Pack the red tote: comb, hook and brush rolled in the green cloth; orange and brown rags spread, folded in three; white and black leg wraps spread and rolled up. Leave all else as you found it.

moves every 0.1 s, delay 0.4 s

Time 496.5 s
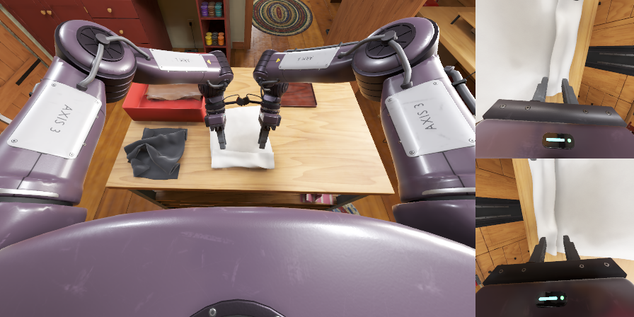C563 R520640339485585449500552586034e562543318 L484639339514585449499448414034e439544320 E500563

R499496492513500500504 L500496492513500500504
R500496492513500500500 L499496493513500500500
R500497493512500500504 L500496493512500500504
R500496493512500500500 L500496493512500500500
R500497492513500500500 L500497492513500500500
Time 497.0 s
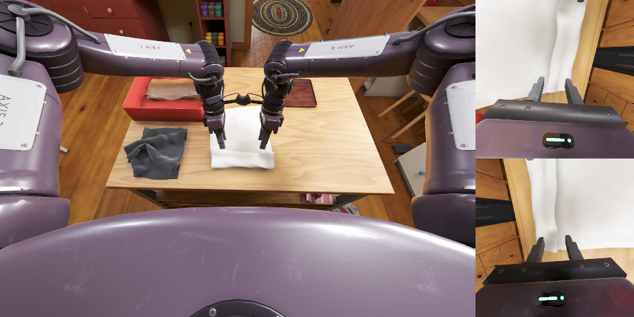C563 R520636336486595471501529596046e579538314 L484636337514595471499470404046e423537317 E500563

R500500491513500500500 L500500491513500500500
R500503490513500500500 L500503490513500500503
R500505489514500500500 L500505489514500500500
R500505489514500500504e511495492 L500505488514500500500e493493495
R499504488513500500500 L500504488514500500500
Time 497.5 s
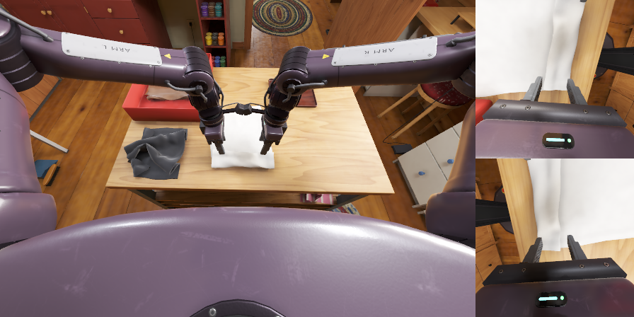C563 R520633331486599496501504600050e590535308 L484633332514599495499495400050e412534313 E500563

R500504488514500500505 L500504489514500500500
R500504489514500500500 L500504489513500500500
R500503490513500500500 L500504490512500500503
R500503494508500500500 L500503494508500500500
hold
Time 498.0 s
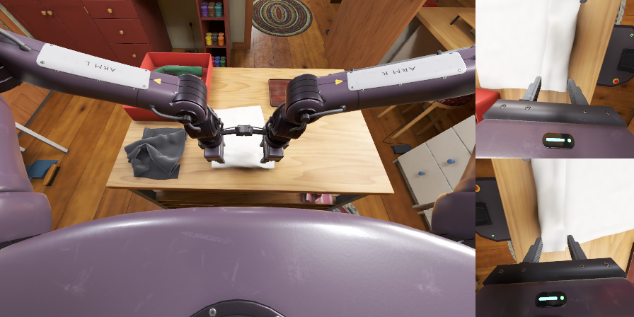C563 R520635325486596522501477597055e595535305 L484635325514596522499523403053e409533312 E500563

hold
hold
hold
hold
hold
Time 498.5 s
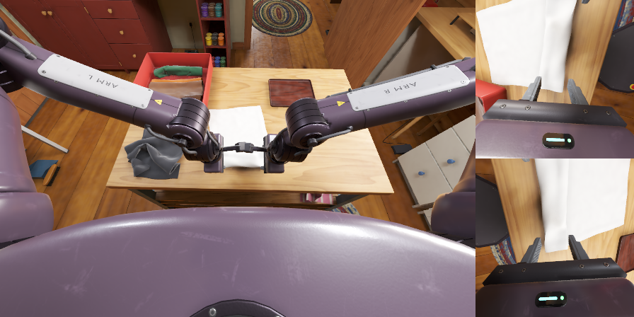C563 R520635322486593535501465594055e595536306 L484635322515593534499534406053e411534312 E500563

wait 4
L498502502
hold
L499501501
L500501501
hold
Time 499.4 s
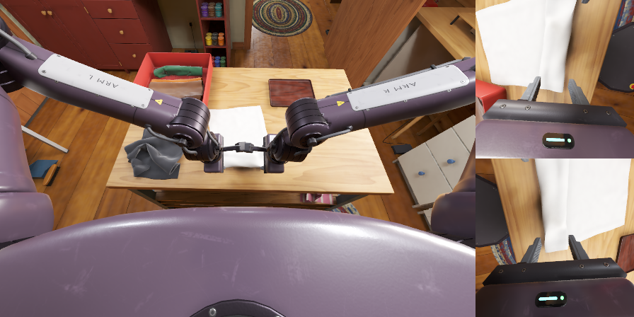C563 R520635321486593534501465594055e595536306 L484635322515593534499534406056e411534312 E500563

R500503501500500500497 L500503501500500500497
R500509500 L500510501
R500516500 L500517502
R500520500 L500520503
R500520500499500500497 L499519503e507507504
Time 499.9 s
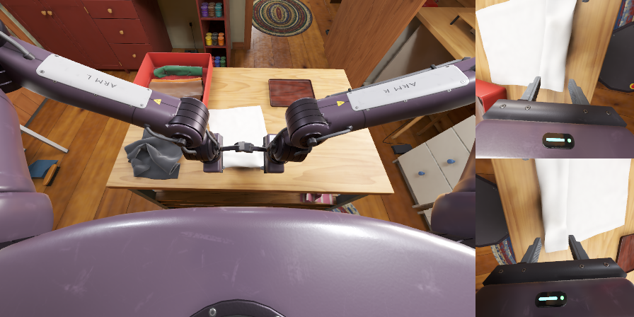C563 R520635321486593534501465594055e595536306 L484635322515593534499534406056e410534312 E500563

R500517502 L499517503500500500497
R500515504500500500497e497503502 L499515504
R500514504 L500514504500500500497
R500512505500500500496 L500512505
R500508503 L500508503500500500497
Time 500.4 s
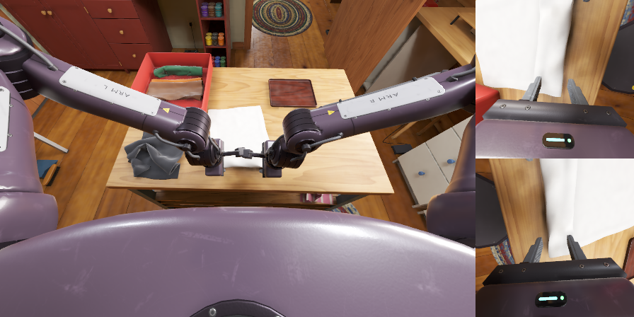C563 R520644321486593534501466594049e594542307 L484644322514593534499534406050e412539314 E500563

R500504502500500500497
R500503501 L499502500500500500497
R500503500500500500497 L499503500
R500502499 L500503500500500500497
R500503499500500500497 L500503500
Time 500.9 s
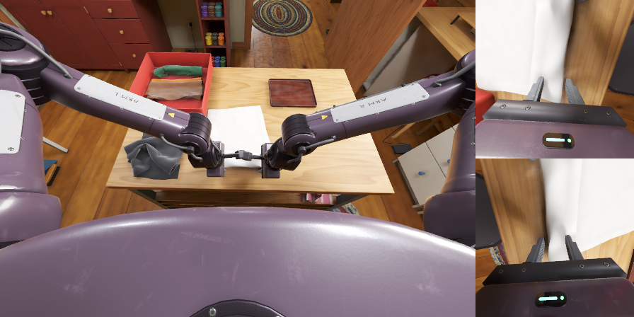C563 R520648322486593534501466594039e592544308 L484648324514593534499534406044e413542315 E500563

R500503500 L500503500499500500497
R500503500500500500497 L500503500
R500503499 L500503500500500500497
R500503499500500500497 L500503499
R500503499 L499503499500500500497
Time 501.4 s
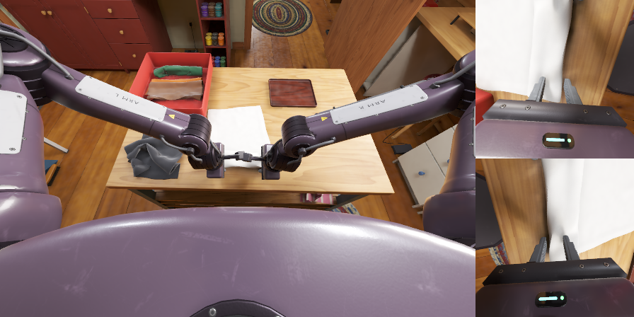C563 R520649321486593534501465594033e592545308 L484649323514593534499534406035e413543315 E500563

R500503499499500500497 L499504498
R500504499 L499504499500500500497
R500504500500500500497
L500504500499500500497
R500503501499500500497
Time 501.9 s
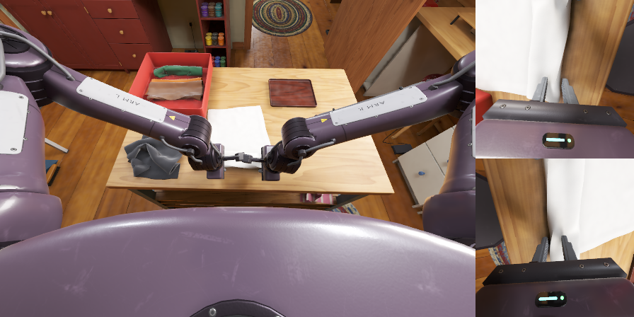C563 R520650321486593534501465594024e592545308 L484649322514593534499535406028e413543315 E500563

L500503501499500500497
R499503501500500500497
L500503501500500500497
R500502501500500500497
L500502501500500500497
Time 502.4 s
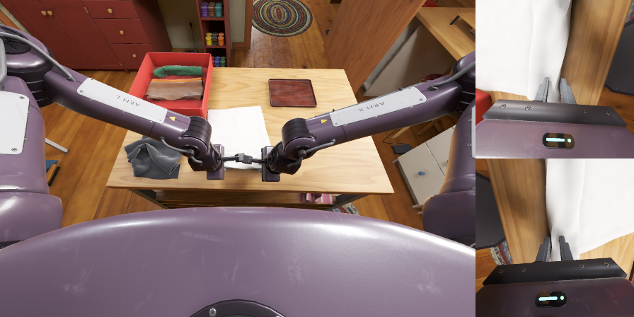C563 R520650320486593534501466594018e593545308 L484650322514593534499534406020e413543315 E500563

R500502502500500500497
R500502500499500500500 L500502500499500500497
R500499494497500500497 L499500493497500500500
R500497487494500500500 L499497486494500500497
R500496483493500500497 L500496483493500500500e500491499
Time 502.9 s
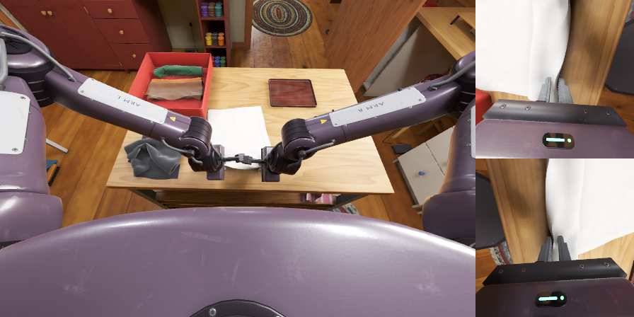C563 R520650320486593534501465594010e592545308 L484650322514593534499535406014e413543315 E500563

R500495483493500500500 L500496483493500500497
R500495484492500500500 L500495484492500500500
R500495485491500500500 L500495486491499500500
R500495486490500500500e500491499 L500495486490500500500
R500495488490500500506 L500495487490500500500
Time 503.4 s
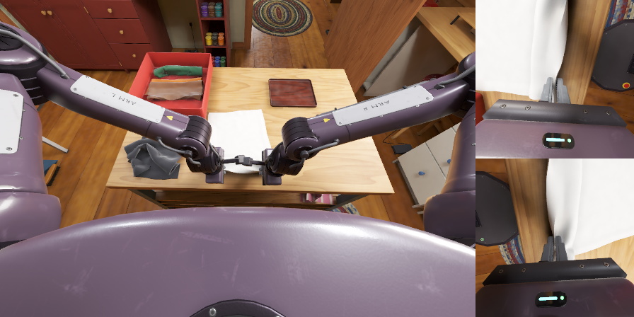C563 R520647313486596525500474597004e593544308 L484647314514596525499525403005e413541315 E500563

R499494495489500499500 L499494495489500500500
R499493503488500499500 L499493503488500500500
R499492508488500500500 L499492507488500500500
R499492508488500500506 L499492507488500500500
R499492507487500500500 L500492507487500500500
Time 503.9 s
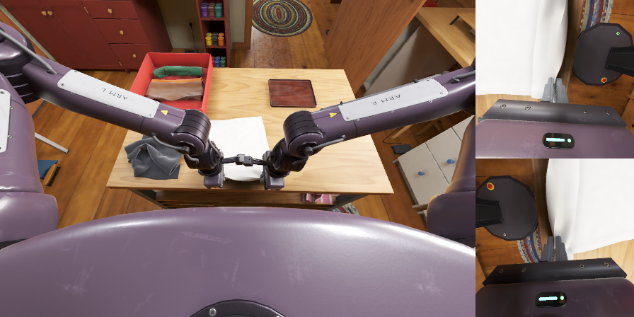C563 R520644306486599508501492600004e594541307 L483644307514599507499507400005e410540313 E500563

R499492508487500500500 L499492507487500500500
R499494510488500500500 L499494509488500500500
R498497513488500500500 L499496512488500500500
R499498514487500500500 L499498513488500500500
R499497514487500500500 L499498513488500500500
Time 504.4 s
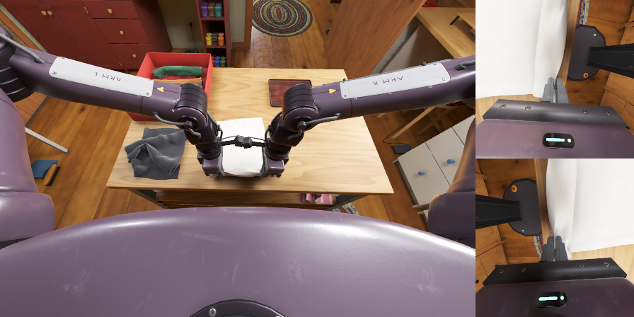C563 R519638309486598484500516599005e593539307 L483638310514598484499484401005e408538312 E500563

R498497513488500500500 L499497513487501500500
R498498513488500500500 L499497513488500500500e512497504
R499501514489500500500 L499501513489500500500e513498504
R499505514489500499500e482500508 L498505514489500500500
R499507514489500499500e479500508 L498507514489500500500
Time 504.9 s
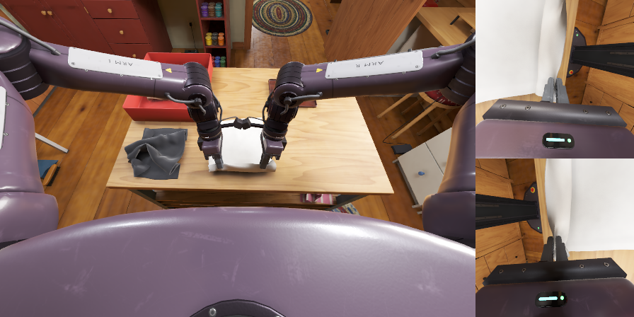C563 R519636316485591462500538592005e586539311 L483636316514591462499462408005e414539314 E500563

R498506515490500500500 L498507514489500500500
R498507514489500500500 L498507514489500500500
R498507514489500500500 L498507515490500500500
R499511514491500500500 L499511514491500501500
R499516514492500500500 L499515513492500501500
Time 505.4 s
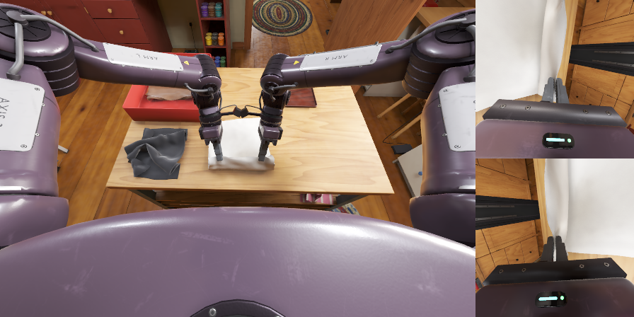C563 R518637323485581443500558581005e572541316 L482637323514580442499441419005e426541318 E500563

R499518514493500499500 L499518514493500500500
R499517514494501499500 L498517514493500500500
R499511510496501500500 L499511509
hold
L500503503500499500500
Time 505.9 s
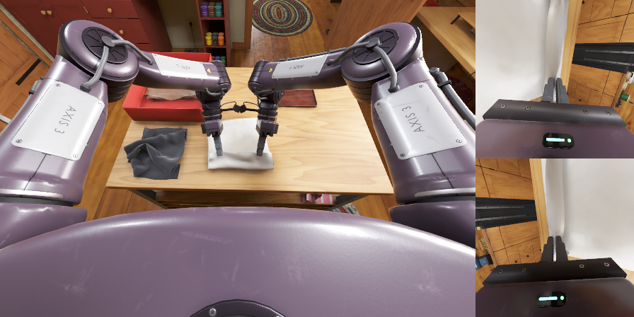C563 R517642329486571431500569572005e550549319 L481642330514571431499431428005e446548320 E500563

R500502503500500500500
hold
R500504504 L500504504500500500500
R500507505502500500500 L500506505502500500500
R500508506503500500510 L500507506503500500506
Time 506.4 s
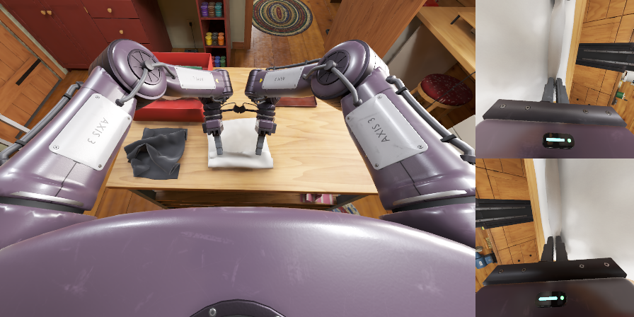C563 R517644331485569430501571570005e545552319 L481644331514569429500428430005e451551319 E500563

R500505505502500500506 L500505504
R500502502500500500517 L500502501500500500517
R500500501 L500500501
R500500501 L500500502
hold
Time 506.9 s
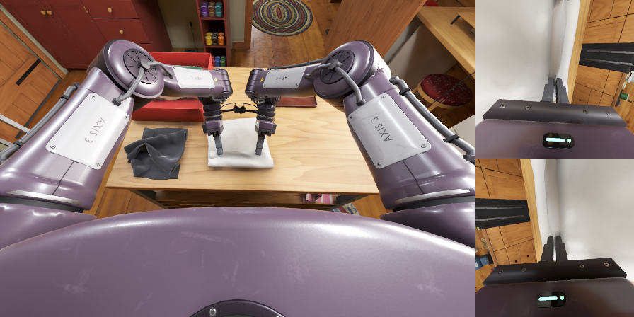C563 R517646332485572432500569572005e546552319 L481646332514571431499431428005e450552319 E500563

hold
L500503502
R500502505501500500500 L500502504501500500500
R500502511504500500500 L500501511504500500500
R500501517507500500504 L500501517507500500504
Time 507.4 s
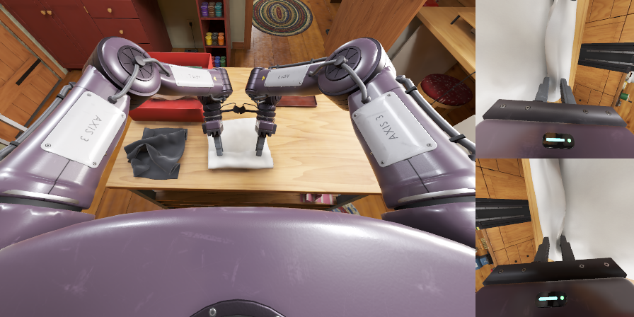C563 R517645331485572432500569572022e548551319 L481645331514571431499431428022e449551319 E500563

R500500519509500500500 L500501519509500500500
R500499517509500500508 L499499518509500501508
R500494514510500500500 L500494514510500501500
R500489512511500500512 L500490511511500500512
R500487511511500500500 L500487511511500500500
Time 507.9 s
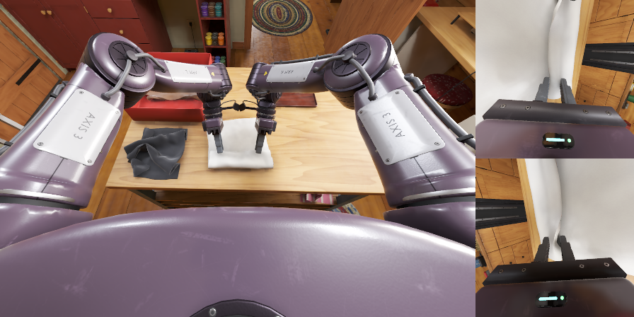C563 R517644336485578439500562579022e551549319 L481644336514578439499438421022e446549320 E500563

R500488507511500500506 L500488508511500500506
R500491499513500499500 L500490499513500500500
R500493491515500500505 L500492491515500500505
R499492487516500500500 L500492487516500500500
R500491487516500500505 L501492487516500500505
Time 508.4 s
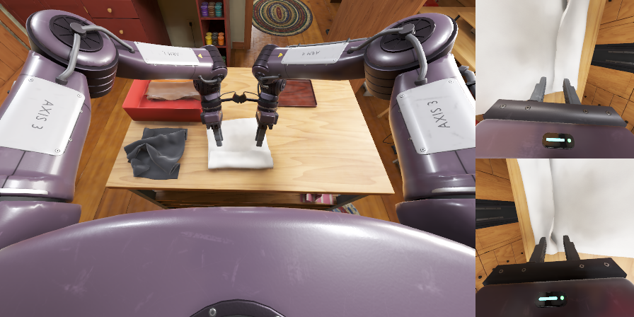C563 R517638341486589457500544590040e565542318 L481638341513589456499456410040e433541319 E500563

R500492487515500500500 L500492487515500500500
R500494488515500500500e527488485 L500494488515500499500e473486486
R500500488514500500500e522490487 L500499488514500499500
R500503488514500500503 L500504488514500500503
R500505488514500500500 L500505489514500501500
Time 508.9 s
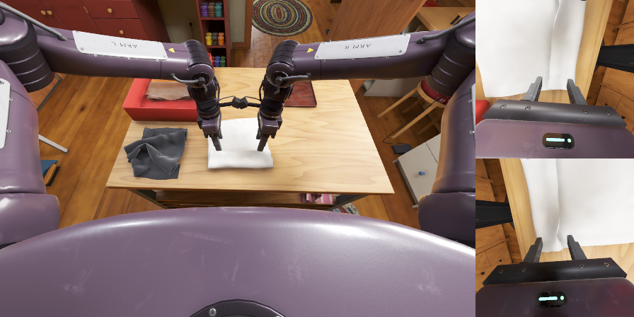C563 R517633334486598485501515599050e584536311 L481633335513598485499485401050e414535314 E500563

R500504489513500500500 L500504489513500500500
R500504489513500500500 L500504488513500500500
R500504489514500500500 L499504488514500500500
R500504488514500500500 L500504489514500500500
R499503490512500500503 L500503490512500500503
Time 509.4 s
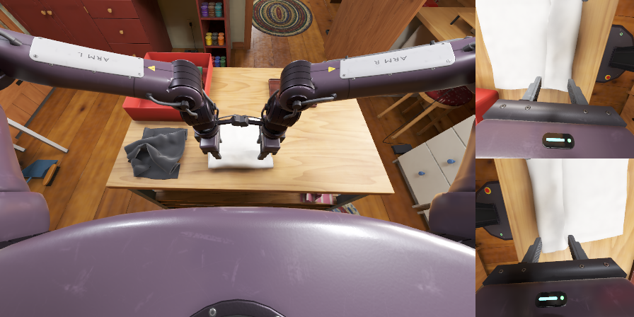C563 R517633327486598513501487599053e592534307 L481633328514598512499513401053e406532310 E500563

R499503496507500500500 L500503495507500500500
R500503500
hold
hold
hold
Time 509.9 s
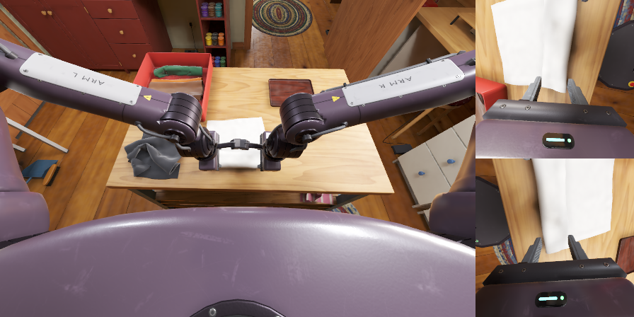C563 R517634322486593535501465594053e592536308 L481633322515593534499535406053e407533311 E500563

R500501501
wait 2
R500510501499500500496e497500502 L500510501499500500496e505499502
R500518501e495505504 L500518501
R500521501500500500500e496509504 L500521501500500500500
R500520501500500500496e498510503 L500520501
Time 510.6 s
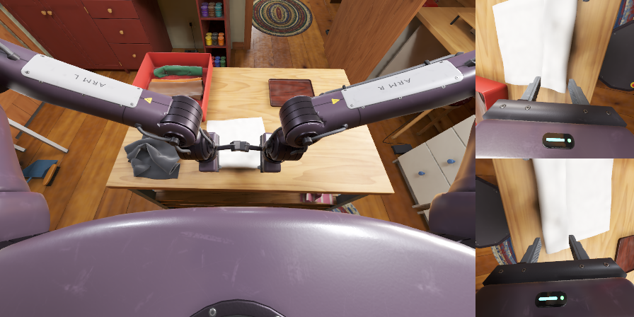C563 R517634321486593535501465594056e592536307 L481634322514593534499535406056e407533310 E500563

R500519502500500500500e497508503 L500518502500500500496
R500517504 L500516504
R500516505 L499516505
R500514505 L499515505
R500509504 L500510504
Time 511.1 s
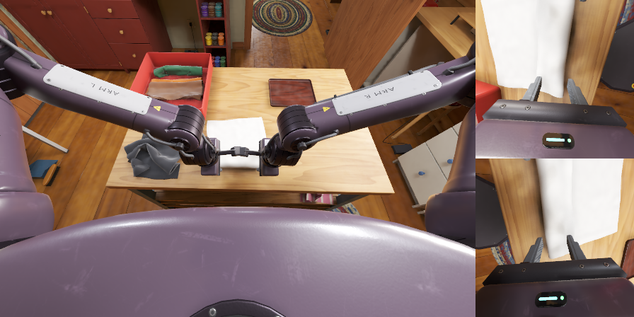C563 R517643321486593534501466594048e590541309 L481642322514593534499534406048e409539313 E500563

R500504502500500500496 L500504502500500500496
R500502501
R500503500 L500502500500500500496
L500503500
R500503500 L500504500500500500496
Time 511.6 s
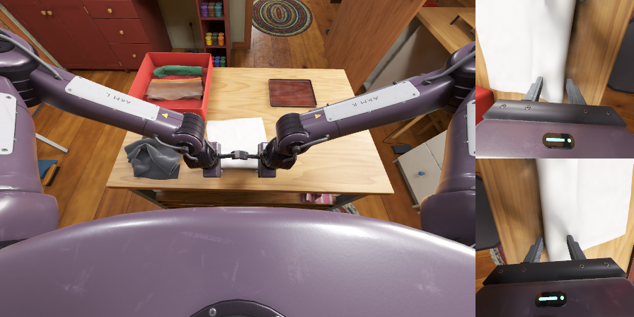C563 R517648323486593534501466594048e590544310 L481649323514593534499534406044e410542313 E500563

R500503500500500500496
R500504499 L500503500500500500496
R500504500499500500496 L500503500
L500504500499500500496
R500504500500500500496
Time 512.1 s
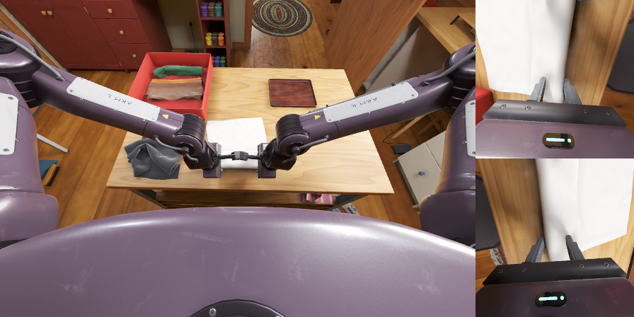C563 R517649323486593534501465594040e589545310 L481649323514593534499534406036e410543313 E500563

L499503500500500500496
R500504500500500500496 L499504500
R500505500 L500504500500500500496
R500504500500500500496 L500504500
L500503501499500500496
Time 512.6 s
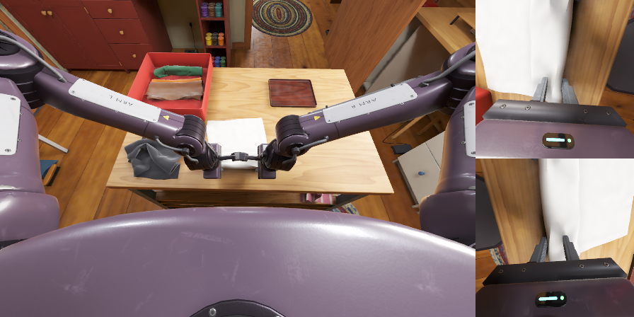C563 R517649322486593534501465594032e589545310 L481650323514593534499534406025e410543314 E500563

R500504501499500500496
L499504501500500500496
R500503502500500500496
L499504501499500500496
R501504501499500500496
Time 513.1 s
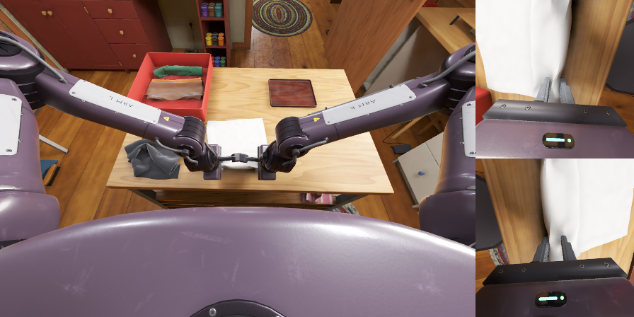C563 R517650322486593535501465594022e589545310 L481650322515593534499534406019e410543314 E500563

hold
R501504501499500500496
L499504501500500501496
R501504501499500500496
hold
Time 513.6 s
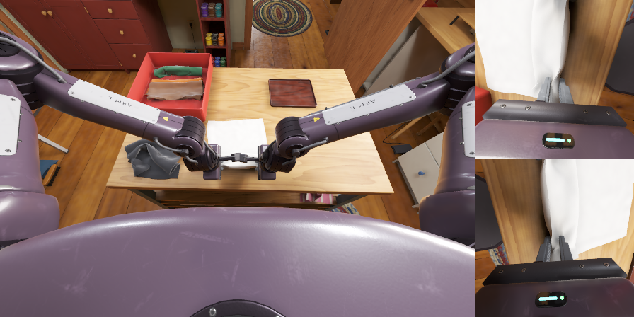C563 R517650322486593534501465594017e590545310 L481650322515593534499535406016e410543314 E500563

R501503495497500499500 L499502496497500500500
R501500487495500499500 L499499488494500500500
R500498481493500500497 L499498482492500500496
R500496481492500500497e499493500 L499496480492500500500e502492500
R500495482492500500497e499491500 L500495482492500500496e503492500
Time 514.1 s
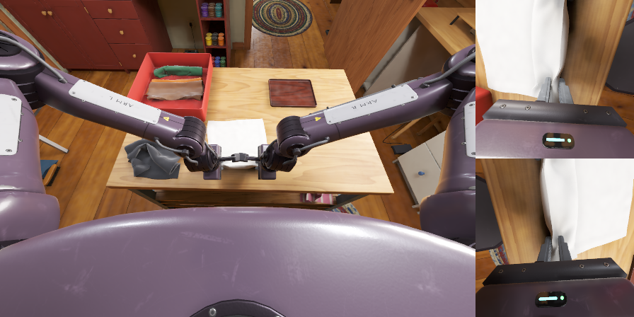C563 R517649322486593534501466594014e590545310 L481650322515593534499535406015e410543314 E500563

R501495483491500500497 L500495484491500501500
R501495484491500500497 L499496485491500500506
R500495486491500499500 L500495485491500500500
R499495492489500499500 L500494491490500500500
R500493500488500500500 L499493501488500500500
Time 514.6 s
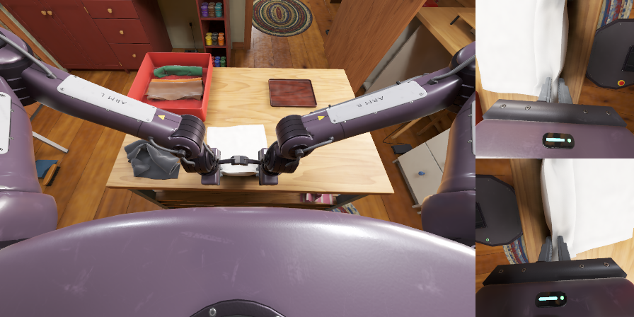C563 R517647311486597521501478598011e591543309 L481646312514597521499521402013e409540313 E500563

R499492506488500500500 L499492506487500500500
R499492507488500500500 L500492507488500500500
R499492507488500500500 L499492507488500500500
R499492507487500500497 L499491507488500500500
R499493509487500500500 L499493509488500500500
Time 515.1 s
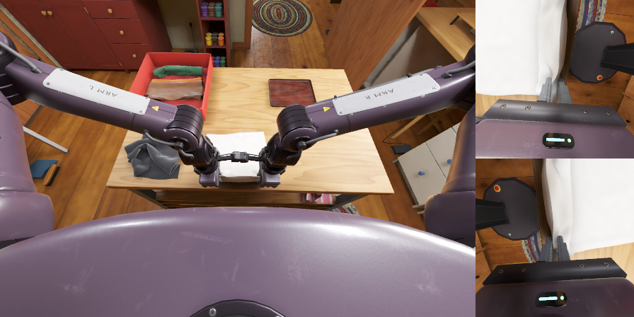C563 R517642307486599502500498600010e592540308 L481642307514599502499502400013e406538311 E500563

R499495512488500500500 L499496512488500501500
R499497513488500499500e491495504 L499497514487500501500e508495504
R499497513487500499500e488496506 L499497514487500500500
R499497514487500500500e490498505 L499497514488500500500
R499497514488500500500 L499497513488500500500
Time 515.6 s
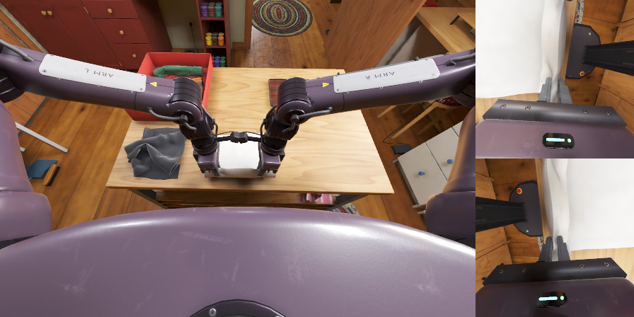C563 R516637311485596477500523597009e590539309 L480637312514596477499477403013e407537312 E500563

R499499514488500500500 L499499513489500500500
R499503514489500500500 L499503514489500500500
R499507514489500500500 L499507514489500500500
R499507514489500500500 L499507514489500500500
R500507514489500499500 L499507514489500500500
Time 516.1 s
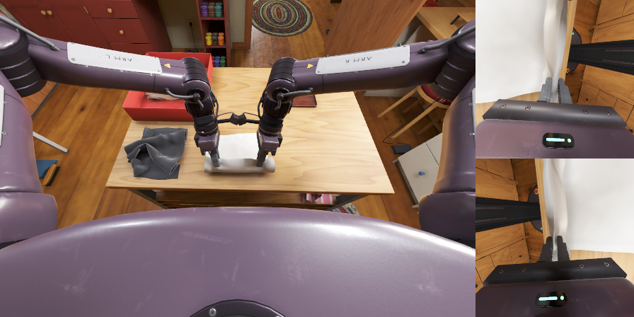C563 R516634318486588456500545589009e580539313 L480634318514588455499455411013e415537315 E500563

R500507515489500499500 L499507514490500501500
R499508514491500500500 L498508512492500501500
R499510511494500500500 L499510510494500500500
R500512510496500500500 L499512509496500500500
R500513510496500500500 L499513509496500500500
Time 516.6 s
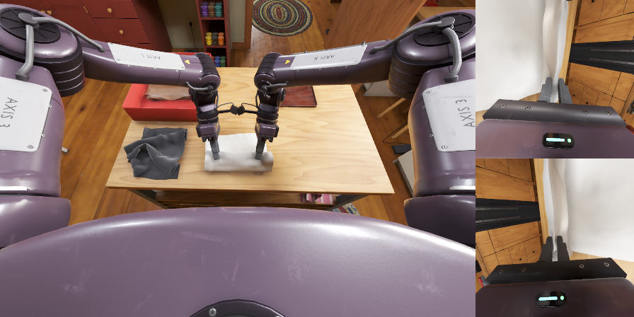C563 R515637324486579440500561580009e564543318 L479637324514578440499439421013e431542319 E500563

R500513511496500500500 L499513510496500500500
R499513512496500499500 L499513510496500500500
R499510509 L499509508
R500505505499501500500
R500503503
